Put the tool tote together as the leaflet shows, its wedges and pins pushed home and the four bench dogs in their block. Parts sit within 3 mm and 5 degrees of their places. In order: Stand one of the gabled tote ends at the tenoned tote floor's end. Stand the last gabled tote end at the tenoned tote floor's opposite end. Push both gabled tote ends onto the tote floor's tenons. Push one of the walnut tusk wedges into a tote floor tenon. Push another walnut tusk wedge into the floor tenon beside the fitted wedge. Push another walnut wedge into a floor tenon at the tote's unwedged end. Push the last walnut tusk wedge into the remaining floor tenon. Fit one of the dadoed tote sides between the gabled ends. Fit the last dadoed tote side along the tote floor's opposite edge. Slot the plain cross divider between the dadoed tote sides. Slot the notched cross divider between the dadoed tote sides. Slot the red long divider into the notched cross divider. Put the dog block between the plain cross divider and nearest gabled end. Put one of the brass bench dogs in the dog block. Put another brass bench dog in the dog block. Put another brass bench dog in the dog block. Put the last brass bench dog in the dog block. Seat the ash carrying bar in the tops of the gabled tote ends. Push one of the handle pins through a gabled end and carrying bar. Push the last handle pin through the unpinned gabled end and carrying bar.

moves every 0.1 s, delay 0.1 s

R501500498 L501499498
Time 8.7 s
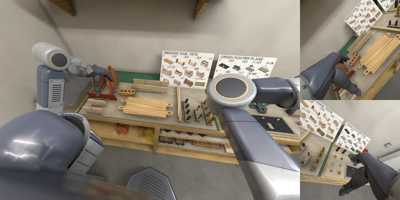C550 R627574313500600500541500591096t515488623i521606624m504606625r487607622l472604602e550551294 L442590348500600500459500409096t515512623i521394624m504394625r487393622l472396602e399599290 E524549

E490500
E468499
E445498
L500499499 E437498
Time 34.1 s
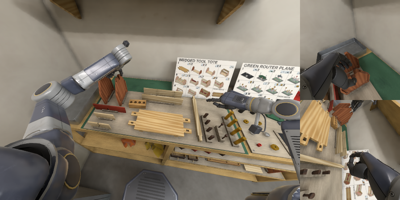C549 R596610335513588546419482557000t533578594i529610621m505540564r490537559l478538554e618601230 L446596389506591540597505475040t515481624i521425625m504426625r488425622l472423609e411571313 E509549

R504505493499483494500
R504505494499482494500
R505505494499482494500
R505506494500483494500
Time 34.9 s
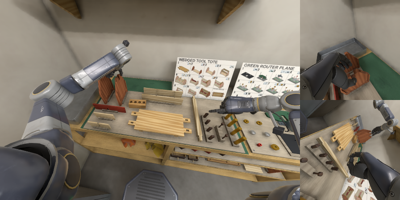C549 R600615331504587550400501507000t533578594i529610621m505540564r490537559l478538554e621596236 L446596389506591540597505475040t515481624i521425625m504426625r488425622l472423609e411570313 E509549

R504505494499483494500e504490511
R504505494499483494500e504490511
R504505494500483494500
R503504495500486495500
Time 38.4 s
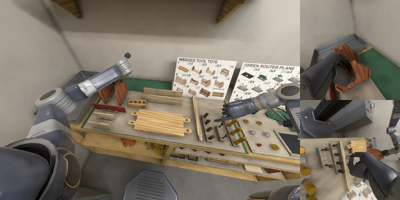C549 R603619327497587549407516466000t533578594i529610621m505540564r490537559l478538554e623589242 L446611389506591540597505475019t515470624i521436625m504436625r488438622l472437609e410578311 E509549

Lt500496500i500504500m500504500r500505500l500505500
Lt500496500i500504500m500504500r500505500l500505500
Lt500501500i500499500m500504500r500506500l500505500
Li500499500m500505500r500501500l500505500
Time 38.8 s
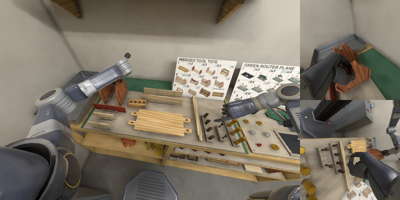C549 R603619327497587549407516466000t533578594i529610621m505540564r490537559l478538554e623589242 L446611389506591540597505475013t515468625i521439626m504441625r487443622l472443609e410578311 E509549

Lt500492498i500504499m500500499r500502499l500499500
Lt501483495i500508498m500500499r500500499
Lt502478493i500510497m500501498r500502499
Lt502481494m500504498r501503499
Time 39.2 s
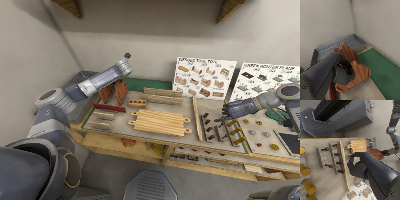C549 R603619327497587549407516466000t533578594i529610621m505540564r490537559l478538554e623589242 L446611389506591540597505475012t515467624i521440625m504441625r487443622l472444609e410578311 E509549

Lt501483494
Lr501504498
hold
L499497499
L499487499
L500473499
L502462497500502500500e500480504
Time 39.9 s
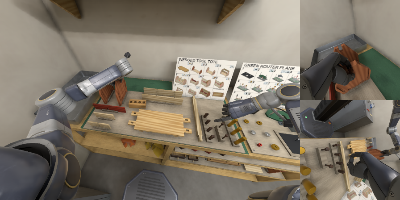C549 R603619327497587549407516466000t533578594i529610621m505540564r490537559l478538554e623589242 L445609389506591540597505475011t515466624i522440625m504441625r488443622l472443609e410577311 E509549

L504459494500505500500i499510497r500502499e497478502
L508471491500511500500e494488498
L513486489500517500500e489497493
L515494488500519500500e487500491
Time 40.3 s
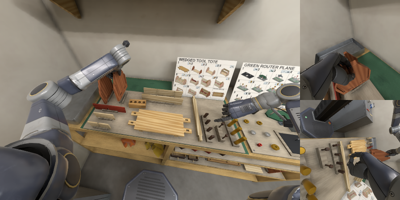C549 R603619327497587549407516466000t533578594i529610621m505540564r490537559l478538554e623589242 L448595387509591540594505466011t515466624i521440626m504441625r488443622l472443609e408570312 E509549

L515496487500520500500e487503490
L516496487500520500500e489504491
L516496486500520499500e490504491
L516496487500520499500e489505490
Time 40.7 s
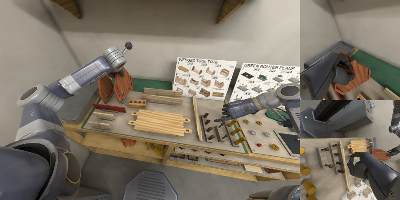C549 R603619327497587549407516466000t533578594i529610621m505540564r490537559l478538554e623590242 L456593382520591535580505440011t515466624i521439626m504441625r488443622l472443609e403571307 E509549

L516496487500520500500e490503491
L516496487500520500500e490502491
L516496487500520500500
L516496487500520500500
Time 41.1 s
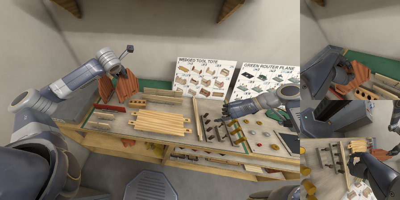C549 R603619327497587549407516466000t533578594i529610621m505540564r490537559l478538554e623589242 L463592376530591527558505419011t515466624i521439626m504441625r488443622l472443609e398572303 E509549

L516496487500520499500
L516496488500520499500
L517496488500520500500e498503497
L519497487500520500500e498501498
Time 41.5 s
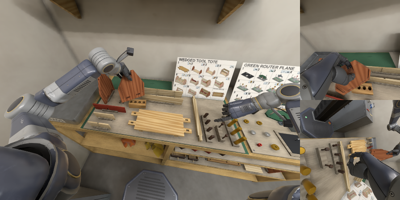C549 R603619327497587549407516466000t533578594i529610621m505540564r490537559l478538554e623589242 L471591371537591517531505405011t515466624i521439626m504441625r488443622l472443609e396575300 E509549

L521498486500520500500e499504499
L524498485500520500500e504505503
L528499485500520500500e506504506
L531500484500520499500e510503509
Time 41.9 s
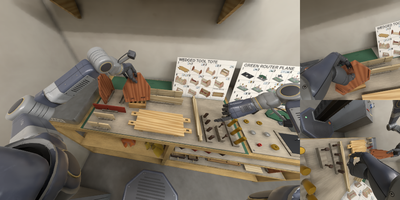C549 R603619327497587549407516466000t533578594i529610621m505540564r490537559l478538554e623589242 L481590365540592505500505400011t515466624i521439626m504441625r488443622l472443609e396576300 E509549

L533500484500520499500e512503511
L533500484500520500500e513502512
L533501484500520500500e516503513
L533501483500520500500e519504514
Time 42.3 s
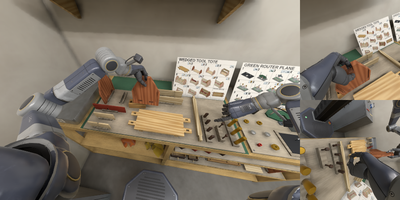C549 R603619327497587549407516466000t533578594i529610621m505540564r490537559l478538554e623589242 L495591358540591492470505405011t515466624i521439626m504441625r488443622l472443609e401577305 E509549

L533500483500519500500t500484495i499511496e519503514
L534500483500519499500e522501515
L534500483500520499500e524501515
L533501484500520500500e526500515
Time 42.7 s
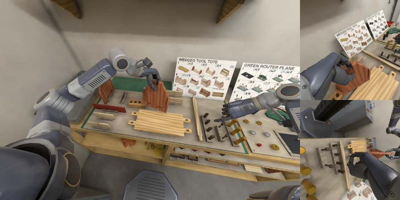C549 R603619327497587549407516466000t533578594i529610621m505540564r490537559l478538554e623589242 L510592351536591481443505418011t515466624i521440625m504441625r488443622l472443609e410578311 E509549

L533501484500520500500e530500515
L534500483500520500500e531500514
L534500483500520499500e533500513
L533500483500519499500e534500511
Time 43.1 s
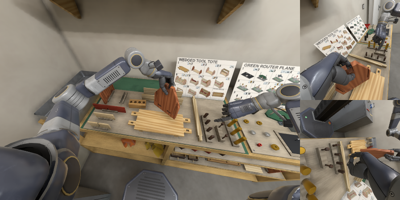C549 R603619327497587549407516466000t533578594i529610621m505540564r490537559l478538554e623589242 L525593343528591470420504440011t515467624i520440625m504441625r488443622l472443609e422578318 E509549

L533500483500519500500e537499510
L533501483501520500500e540497509
L533501483501520499500e541496507
L533500483500519499500e542496504
